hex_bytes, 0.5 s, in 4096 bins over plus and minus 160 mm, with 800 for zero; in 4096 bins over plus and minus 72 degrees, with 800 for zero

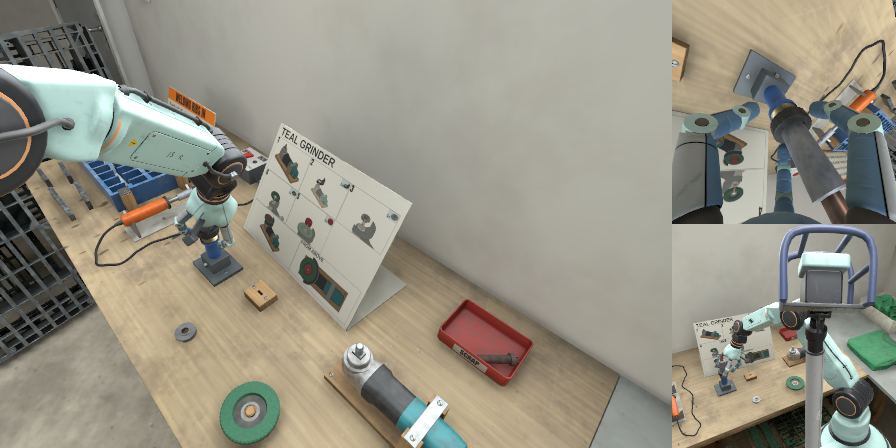R -269 535 588, -31 91 29, -66 -43 61, 65, tips 0 -40 146, 35 20 146, -35 20 147. Base. Camera 664, 1 66 75, 100 -1 0

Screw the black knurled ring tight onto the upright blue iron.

78B82B8187FCA25364B298008947FF77F7B38008857B6801800800800
